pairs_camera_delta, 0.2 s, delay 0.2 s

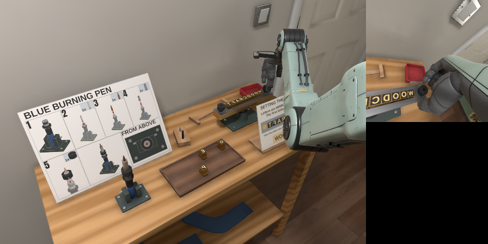R 335 -152 1081, 2 77 64, 14 -64 76, 43, tips 19 25 148, 31 87 150, 8 87 150, -13 48 79. Base. Camera 1532, -2 -77 -63

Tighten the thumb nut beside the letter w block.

position x=-5 y=-9 z=-70 rotation rx=-0.5 ry=-6.5 rz=-5.3 grip=-1 thumb thumb_x=+0 thumb_y=+0 thumb_z=+0 index index_x=+0 index_y=+0 index_z=+0 middle middle_x=+0 middle_y=+1 middle_z=+0 ring ring_x=+0 ring_y=+0 ring_z=+0 | base forward=+0 left=+0 turn_left=+0.0
